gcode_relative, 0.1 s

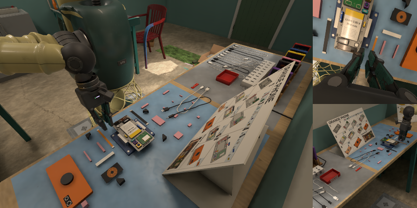R 548 -322 62, 15 0 -99, 0 -100 0, 14. Base. Camera 947 -449 480, -53 52 -67, 70 71 -1

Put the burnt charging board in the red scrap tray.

G91 G1 X7.2 Y11.4 Z3.1 A0.0 B-0.5 C0.0 S13.9
